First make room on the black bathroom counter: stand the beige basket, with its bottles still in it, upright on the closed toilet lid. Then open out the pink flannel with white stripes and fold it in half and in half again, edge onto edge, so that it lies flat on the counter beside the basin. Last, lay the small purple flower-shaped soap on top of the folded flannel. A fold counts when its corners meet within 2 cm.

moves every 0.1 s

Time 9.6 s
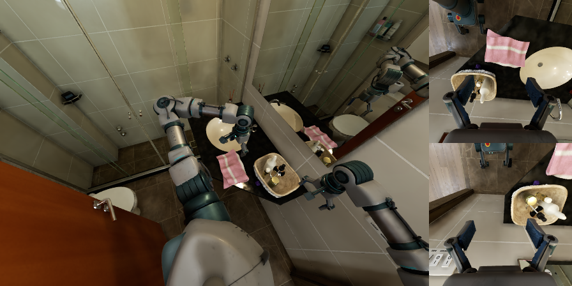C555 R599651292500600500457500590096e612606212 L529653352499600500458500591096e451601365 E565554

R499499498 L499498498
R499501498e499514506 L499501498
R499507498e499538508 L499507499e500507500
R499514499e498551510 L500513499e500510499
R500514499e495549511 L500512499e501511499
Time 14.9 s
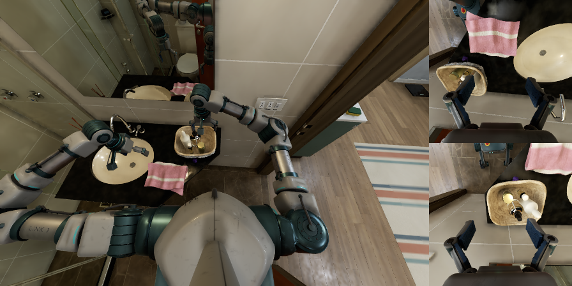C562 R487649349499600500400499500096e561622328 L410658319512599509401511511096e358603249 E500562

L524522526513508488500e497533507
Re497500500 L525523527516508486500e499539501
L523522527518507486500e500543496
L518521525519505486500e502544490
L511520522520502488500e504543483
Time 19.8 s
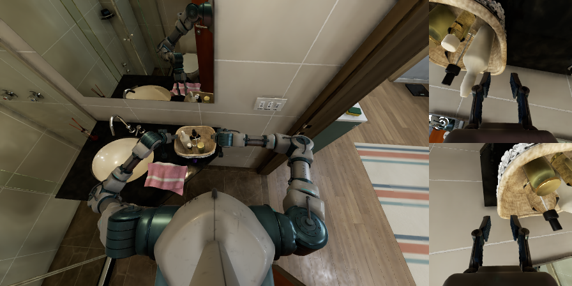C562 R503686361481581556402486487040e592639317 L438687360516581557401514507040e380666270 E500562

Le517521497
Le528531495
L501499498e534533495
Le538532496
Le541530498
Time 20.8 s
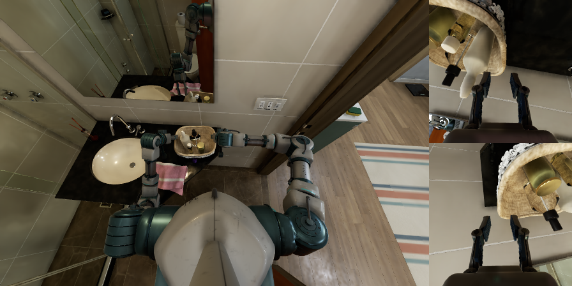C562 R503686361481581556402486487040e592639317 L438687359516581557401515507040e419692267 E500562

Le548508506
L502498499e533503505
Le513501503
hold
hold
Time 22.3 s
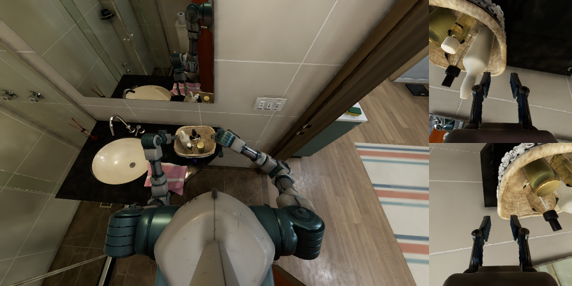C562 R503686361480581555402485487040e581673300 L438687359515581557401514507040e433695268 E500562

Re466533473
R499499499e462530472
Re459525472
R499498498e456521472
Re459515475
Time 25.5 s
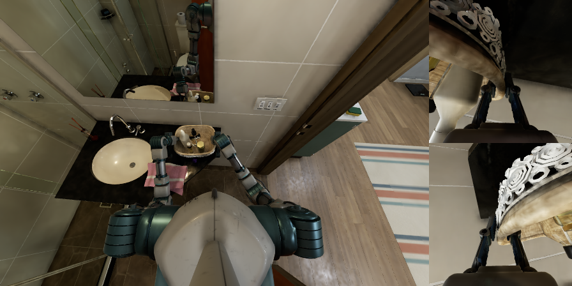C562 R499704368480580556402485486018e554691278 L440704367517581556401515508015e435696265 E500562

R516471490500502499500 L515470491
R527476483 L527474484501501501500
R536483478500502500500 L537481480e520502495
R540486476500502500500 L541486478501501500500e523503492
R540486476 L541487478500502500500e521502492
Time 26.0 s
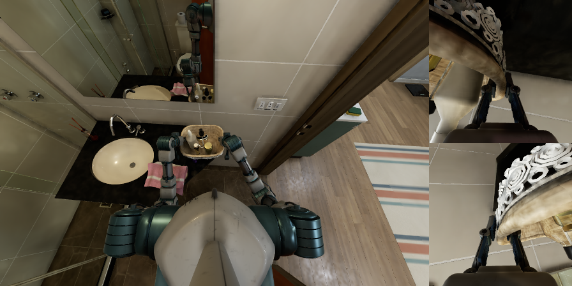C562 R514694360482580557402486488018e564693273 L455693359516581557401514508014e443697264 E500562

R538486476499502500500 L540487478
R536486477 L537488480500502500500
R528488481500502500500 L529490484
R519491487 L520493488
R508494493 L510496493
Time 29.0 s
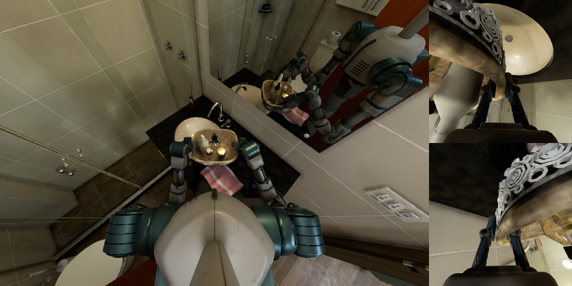C562 R531689349483580557401486490018e573695265 L471689349518581556402515510014e450697259 E500562

B520524584
B520525584
B520525584
B520524583
B520524582
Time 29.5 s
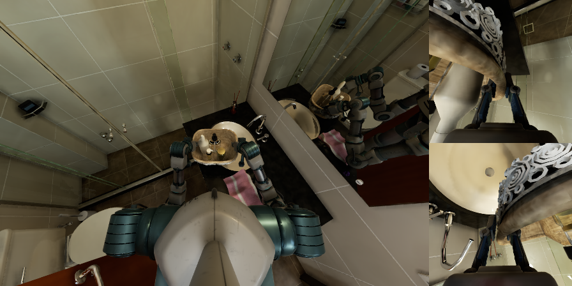C562 R531689349483580557401486490018e573695265 L471689349518581556402515510014e450697259 E500562

B520524581
B519523580
B518522577
B518522574
B518521572
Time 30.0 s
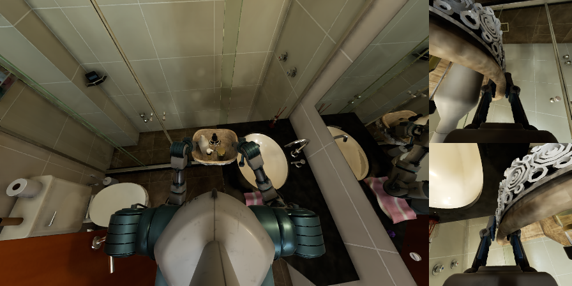C562 R531689349483580557401487490018e574695265 L472689349518581556402515510014e450697259 E500562

B517520569
B516519566
B515518562
B514516557
B513515552
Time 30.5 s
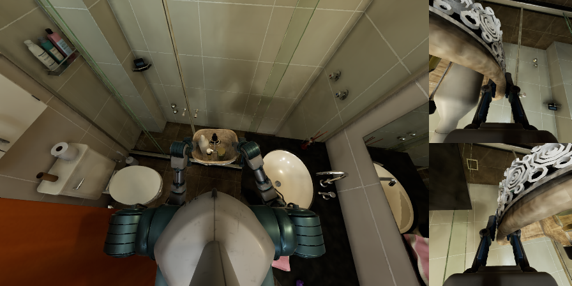C562 R531689349483580557401487490018e574695265 L472689349518581556402515510014e451697259 E500562

B512514548
B511512544
B510511539
B509509533
B507508527
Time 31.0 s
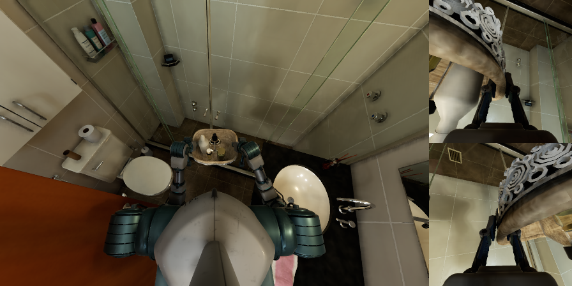C562 R531689349483580557401487490018e575695265 L472689349518581556402515510014e451697259 E500562

B505506522
B504505517
B503503511
B502501505
B501499504
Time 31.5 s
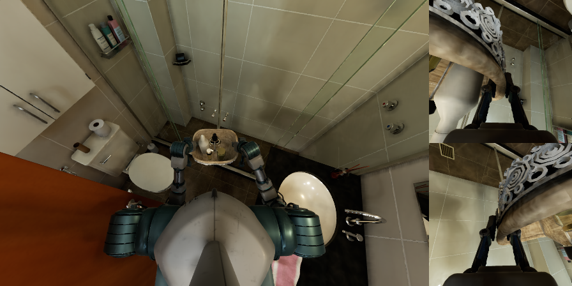C562 R532689349484580557401487490018e575695265 L472689349518581556402515510014e452697259 E500562

B502498509
B505496517
L502498499 B508495525
B510493533
B512491540
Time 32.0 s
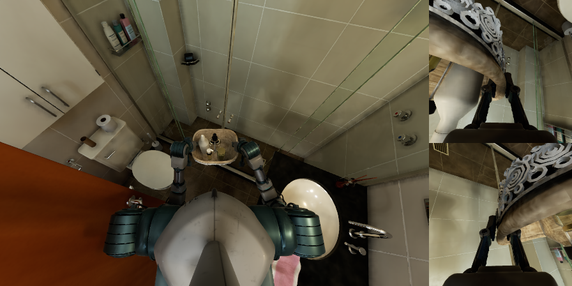C562 R531689349483580557401487490018e574695265 L472689350518581556402515510014e451697260 E500562

B514490547
B516489554
B517488560
B519486565
B521486569
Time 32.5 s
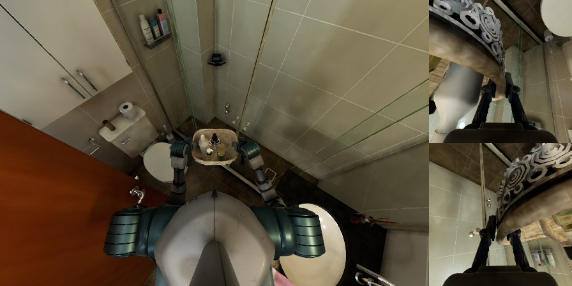C562 R531689349484580557401487490018e574695265 L472689350518581556402515510014e451697260 E500562

B522485574
B523484577
B524484578
B525484580
B525484582
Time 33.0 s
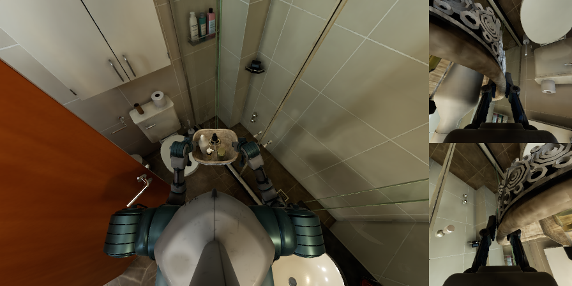C562 R531689349483580557401487490018e574695265 L472688350518581557402515510014e450697260 E500562

B524484581
B524484579
B523484578
B522484575
B521485571
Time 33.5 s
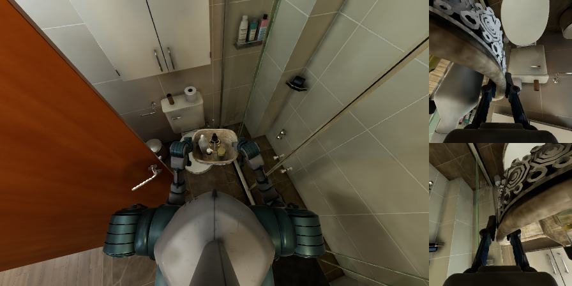C562 R531689349483580557401487490018e574695265 L472689349518581556402515510014e450697259 E500562

B521486567
B519487563
B517488558
B515490551
B513491544
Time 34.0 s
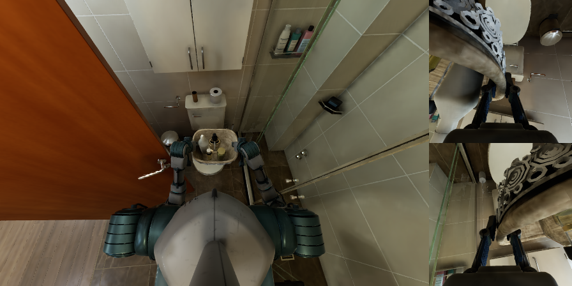C562 R531689349483580557401487490018e573695265 L472689349518581556402515510014e450697259 E500562

B511492537
B509494530
B506495522
B504497514
hold
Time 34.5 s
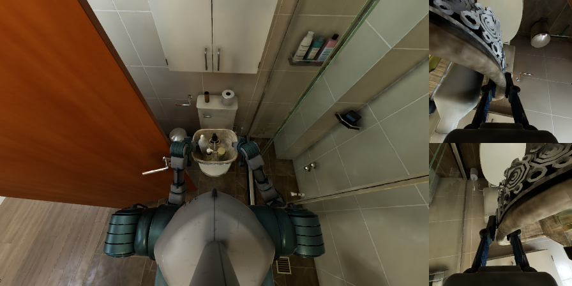C562 R531689349484580557401487490018e574695265 L472689349518581556402515510014e450697259 E500562

hold
hold
hold
hold
R500499499500500500500 L500499499500500500500
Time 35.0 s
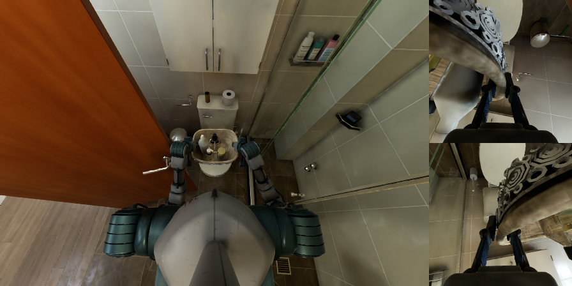C562 R531689349484580557401487490018e574695265 L472688349518581557402515510014e451697260 E500562

R500501499 L500501499
R499504498e499506501 L499504498e498506502
R499508498e498512502 L499508498e498512504
R499513498e498517503 L499513498e498517504
R500516498e499519502 L500516499e498519503
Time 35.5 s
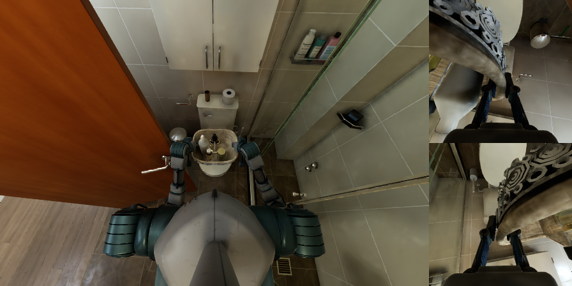C562 R531689349484580557401487490018e574695265 L472689349518580557402515510014e450697259 E500562

R500520498e499521499 L500520498e498520501
R500523498e500521498 L500522498e497521499
R500521498e500521500 L500521498e498521501
R500518498e499521503 L499518498e500521503
R499518499e499521503 L499518499e500521503
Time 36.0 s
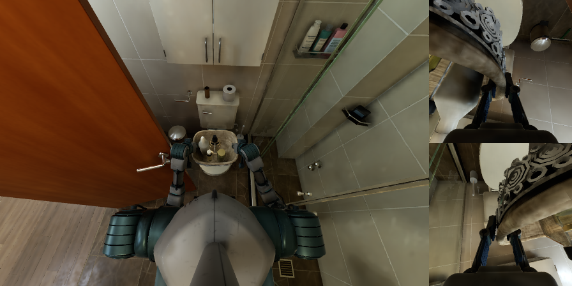C562 R531691348484580557401487490018e574695262 L472690348518580557402515511014e449698257 E500562

R499519499e499521502 L499519499e499520502
R500517498e499520502 L500518498e499520503
R500517498e499521502 L500518498e499520503
R500519499e499521502 L500519498e499520503
R499518499e499521502 L499518499e500520504
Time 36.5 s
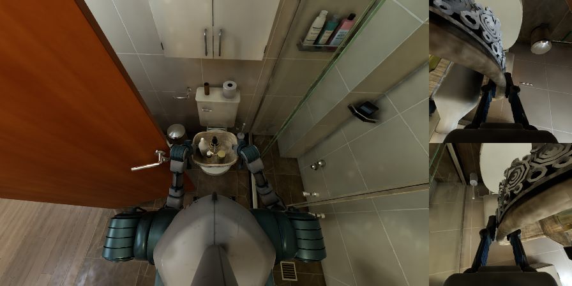C562 R531691346484580557401487490018e574696260 L472691346518580557402515510014e448698255 E500562

R499518498e498521502 L499518499e500520504
R499519498e498521502 L499518498499500501500e499521503
R500518498e499521502 L500517498e499520504
R500517498499500500500e499520503 L500517498e500520503
R500517498e499520503 L500518499e500520502
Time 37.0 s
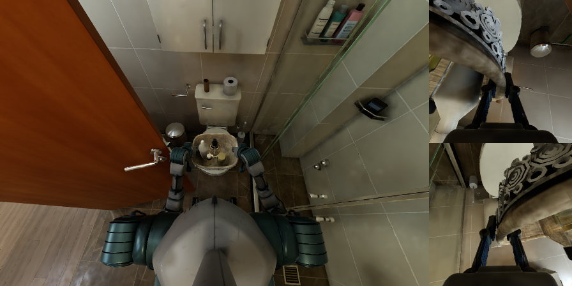C562 R531691342483581557401487490018e573696257 L472691342518581556402515510014e448698252 E500562

R500517499e499520502 L500518499e499520502
R499516499e499520502 L499517499e499520502
R499515498e499520503 L499515498e499520503
R499516498e499521502 L500516498e499520503
R500516499e499521502 L500517499e499520502
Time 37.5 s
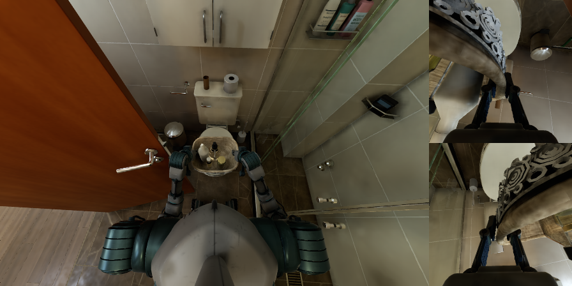C562 R531691336484581556401487490018e573696252 L472691337518581556402515510014e447699247 E500562

R500515499e498520503 L500516499e499520503
R499514499e498520504 L500514499e499520504
R499511499e498520506 L500511499e500519507
R500505499500500500500e497516506 L500506499e500515507
R500500499e498508503 L500501499501500500500e500507504
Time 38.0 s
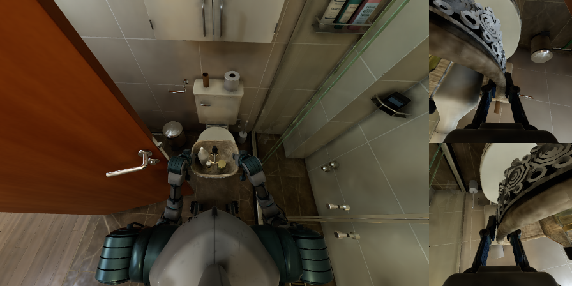C562 R531689330484581557401487490018e572697247 L472688330518581556402515510014e447698243 E500562

L500498499
hold
hold
hold
R503509503 L503510502500499501500
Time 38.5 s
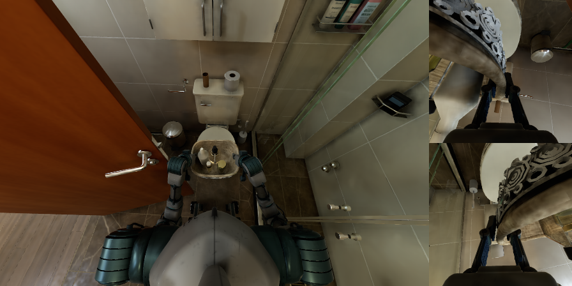C562 R531688330484581557401487490018e572697247 L472688330518581556402515511014e447699243 E500562

R507522508500499501500 L507522506
R511533512500498501500 L511533509500498501500
R513538515500498501500 L513539511500497501500
R514541517500498501500 L514543513
R513541518499498501500 L512543514500497501500
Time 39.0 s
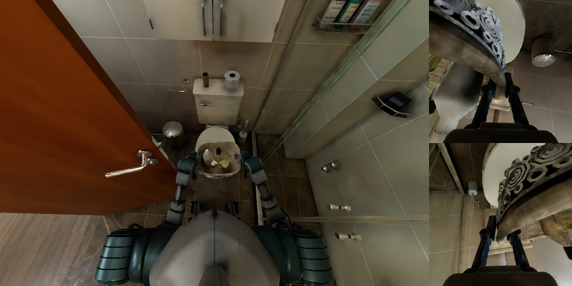C562 R537708338481581556402486487018e578697241 L478707336516581557401515508014e448699237 E500562

R510540520499497501500 L509542516500497501500
R507539523500498501500 L506540519500496501500
R503537526500498501500 L502539521500496501500
R500536528500497500500 L499537523500496501500
R497533531500497500500 L496535526500496501500
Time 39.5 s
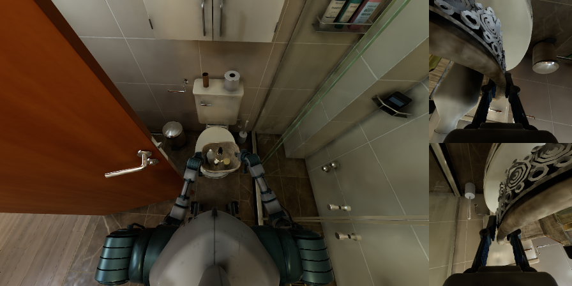C562 R540731352478581555403486482018e578695247 L482731348514581557401515503014e450699241 E500562

R495532532500498501500 L493533527500495501500
R493531533500497501500 L491531528500495501500
R493530533 L491531527500495501500
R495528527500498500500 L492529522500496501500
R497525519 L493526516500496501500
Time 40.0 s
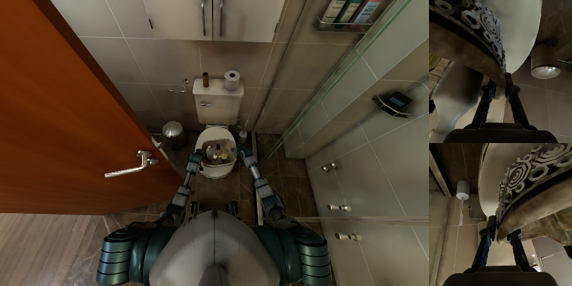C562 R537750370475581554404485476018e570691264 L479750362511581558401515498014e451696254 E500562

R499520509 L495520509
R501514502 L496515502
R501511499 L497512499
R502508499 L497509499
R502504499 L497504500
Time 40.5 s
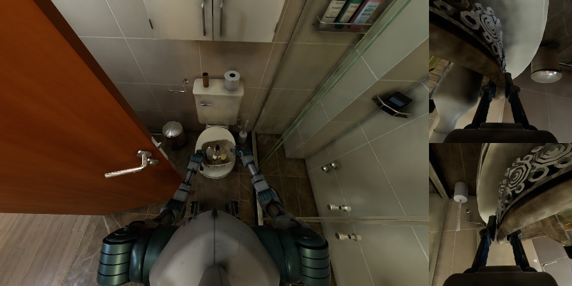C562 R536760373474580553404485476018e566689270 L479760365511581558401514498014e451694259 E500562

L497504499
hold
hold
R501502499500500499517 L497505499500498500521
hold
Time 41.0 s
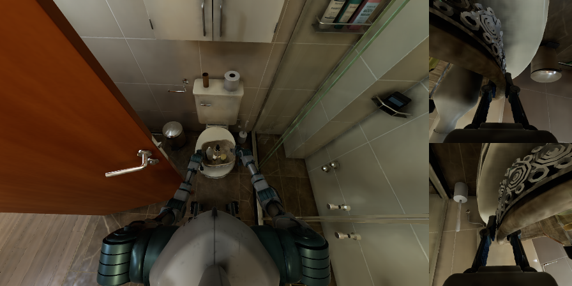C562 R536760374474580554404485476019e566689272 L479760366510580559401514498015e451694260 E500562

hold
hold
hold
hold
hold
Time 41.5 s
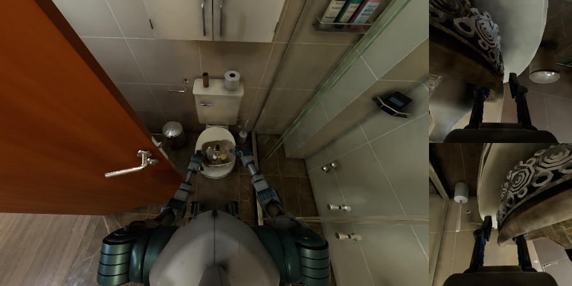C562 R536761373475581554404486476035e566689271 L478761365509581558401514496035e452694259 E500562

hold
hold
hold
R498498499 L498499500
L497499500
L498498500
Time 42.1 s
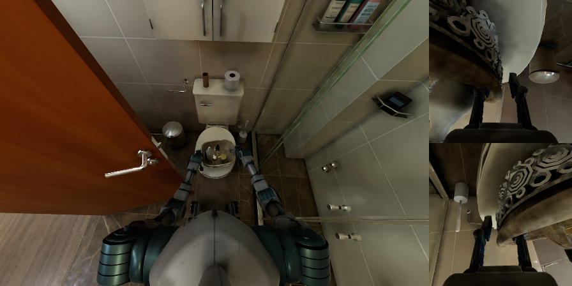C562 R536761373475581553404486476035e566689270 L477761365509581558401514496035e452694259 E500562

hold
hold
R502490497500500500503 L497491497500500500503
R505482495500500500505 L495482494500500500505
R507475494 L495475492
R505470494 L497470492
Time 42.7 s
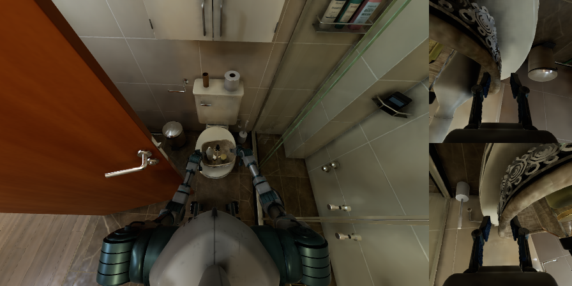C562 R538755372475581554404486476040e570690267 L476755363509581558401514496040e450695255 E500562

R503467492 L498467492
R503465492 L499466492
R502468493 L499469493
R501475495 L500475494
R500486497 L500486497
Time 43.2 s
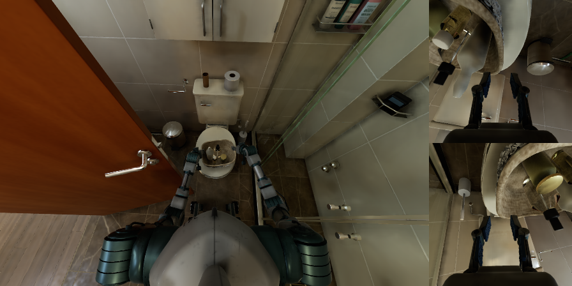C562 R540738368475581554404486476040e575692262 L475739359509581558401514496040e450697250 E500562

hold
hold
hold
R501486491500501500500 L502486494500502500500
R503473482500503500500 L504474489500504500500
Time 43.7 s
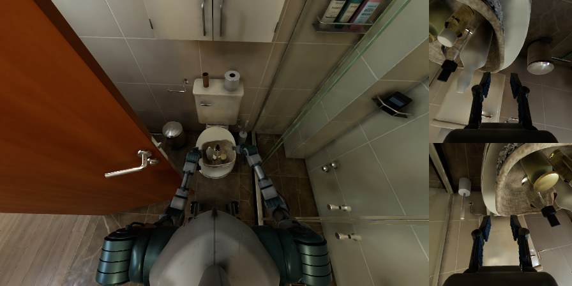C562 R540735366475581553404485477040e576692260 L476736358510581558401514497040e450697249 E500562

R504463475501505500500 L506464484501504500500
R503458470500505500500 L507458481500505500500
R501456468500505500500 L506455479500505500500
R496455469500504500500 L503455478500504500500
R491455469500503500500 L501456476500503500500
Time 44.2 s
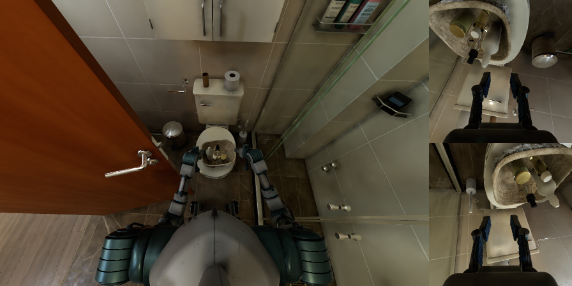C562 R541713351479580556402485485040e580694249 L478713348514580558401514505040e449698245 E500562

R488456469499502500500 L499456475500503500500
R487456470499502500500 L498456474499503500500
R486458471500502500500 L498458475499502500500
R488465476500502500500 L499466480500501500500
R492475482 L499475486500501500500
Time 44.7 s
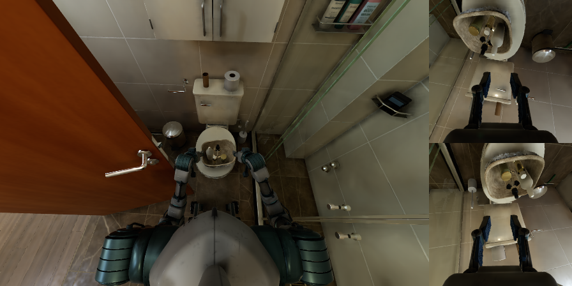C562 R535691336482580557402485489040e577695249 L477692335517580557401514509040e450698245 E500562

R496486491 L499486493
hold
R499498499
R499498499 L500499499
hold
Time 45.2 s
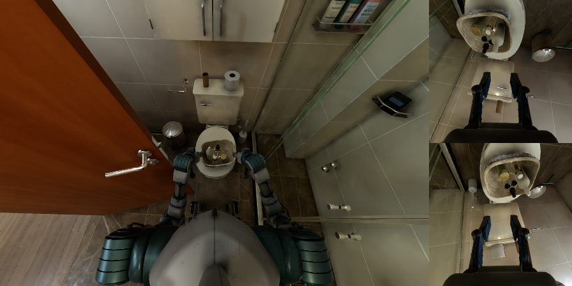C562 R534688333482580557402485489040e576695250 L477688333517580557401514509040e450698246 E500562

R499496499 L500495499e497497503
R499491500e498493502 L499490500e496493503
R499485500e498487501 L499485500e498487501
R500481499e500482500 L500481499e500482500
R500477498e500479500 L500478499e500479500
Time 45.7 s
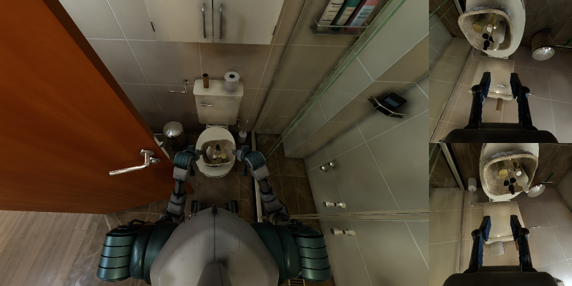C562 R534687337481580557402485489040e576695254 L477687337517580557401514509040e450698250 E500562

R500474499e500477502 L500474499e500478502
R500474499e499477503 L499473499e500477503
R500475499e500478502 L499475499e500478502
R499477499e500478501 L500478499e500479500
R499478500e500479500 L500479499e499479499
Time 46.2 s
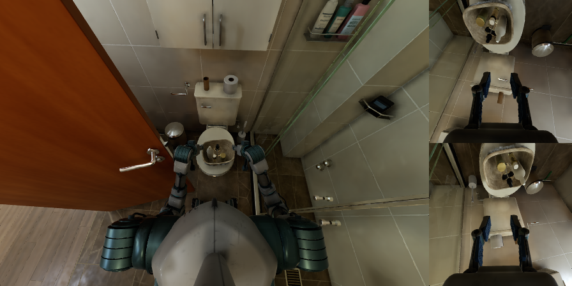C562 R534686343482580556402485489040e576694261 L477686343517580557401514509040e450697257 E500562

R500480500e500479498 L499480499e499479498
R500479499e500479498 L499479499e499479499
R500478499e500479500 L500478499e499479500
R499479499e500479499 L500479499e499479500
R499479499e500479499 L499479500e500479499
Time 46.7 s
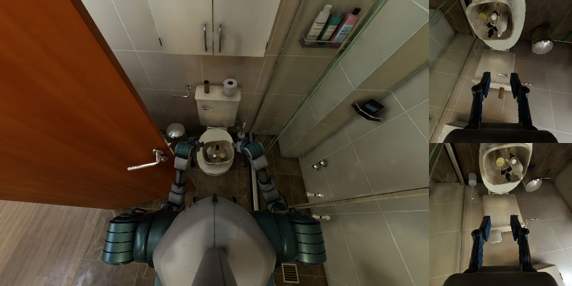C562 R534686348482580557402485489040e576694265 L477686348517581557401514509040e449697261 E500562

R500478499e501479500 L499478499e500479500
R500479499e501479500 L500479499e499480500
R499480498e500480499 L500480499e499480500
R499479498e500480500 L499480499e500480500
R499479499e500480500 L499480499e500480500
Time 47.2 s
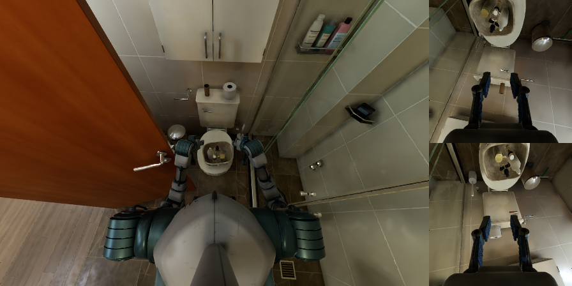C562 R534686350482580556402485489040e576694267 L477687351517581557401514509040e449696264 E500562

R500479499e500479501 L499479499e500480500
R500479499e500480501 L499479499e499480501
R500480499e500480500 L500480499e499480500
R499480499e499480500 L500479499e500480500
R499480499e500480500 L499479499e499480500
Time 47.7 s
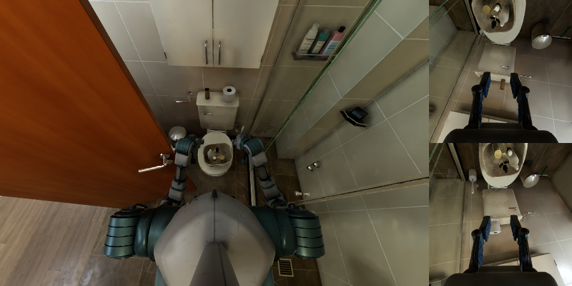C562 R534687352482580556402485489040e576693268 L477687352517581557401514509040e449696265 E500562

R499482499e500480499 L499482499e498481498
R499487499e501482497 L499488499e498483496
R499492499e501489498 L499492499e499489498
hold
R500498499
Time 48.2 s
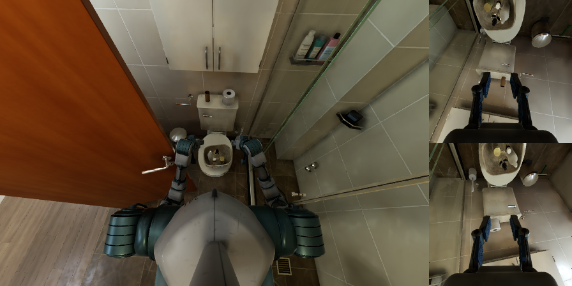C562 R534689353482580556402485489040e576694267 L477689353517581557401514509040e448696264 E500562

L500498499
hold
hold
B500500499
B499501495
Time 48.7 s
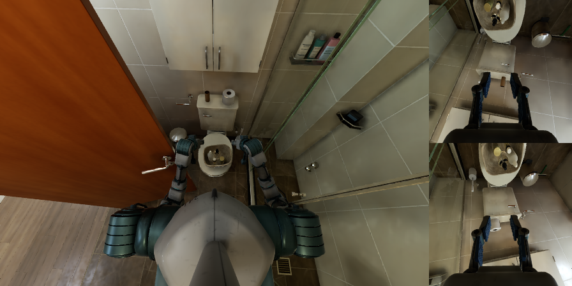C562 R534688353482580557402485489040e576694267 L477689353517581557401514509040e448696264 E500562

B497502489
B494504482
B492505475
B491506468
B490508462
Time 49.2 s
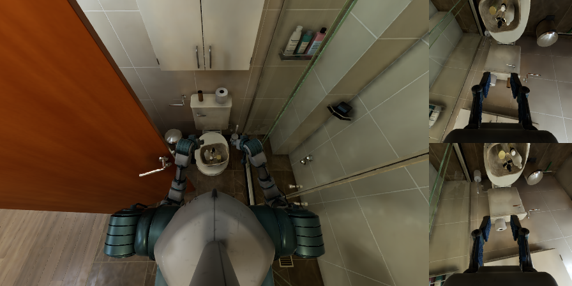C562 R534688352481580557402485489040e576694267 L477688353517581557401514509040e448696264 E500562

B488509456
B486510451
B484511445
B483512440
B482513436
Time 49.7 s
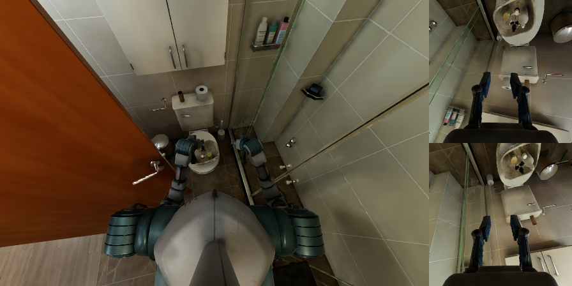C562 R534688352481580556402485489040e576694267 L477688353517581557401514509040e448696264 E500562

B481514432
B480515428
B479516425
B478517422
B478517420
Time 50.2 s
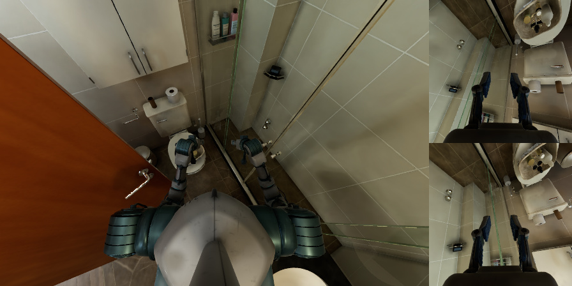C562 R533688352481580556402485489040e575694267 L477689353517581557401514509040e447696264 E500562

B478517419
B477517419
B477518418
B477518417
B477517418
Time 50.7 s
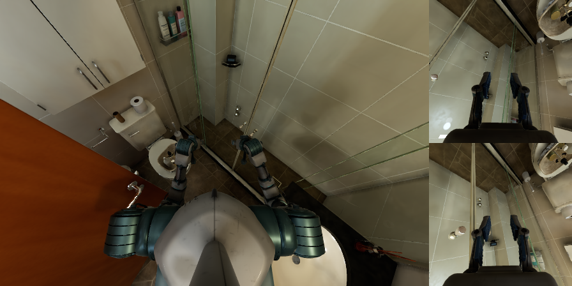C562 R533688353481580556402485489040e575694268 L477688353517581557401514509040e447696264 E500562

B478517420
B479517422
B479516423
B479515427
B480514430
